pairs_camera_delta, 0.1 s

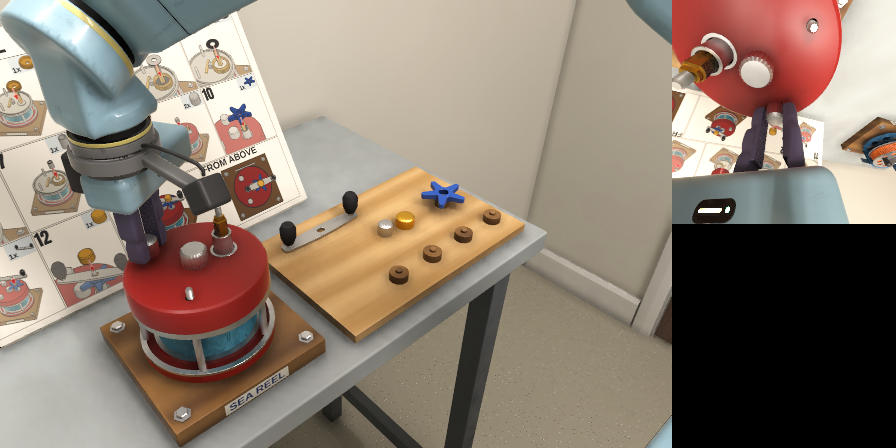R -174 20 515, 1 81 59, -29 57 -77, 18. Camera 449, -1 -80 -59

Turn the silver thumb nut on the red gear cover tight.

position x=-3 y=-1 z=+1 rotation rx=+0.4 ry=+22.5 rz=+16.6 grip=-18
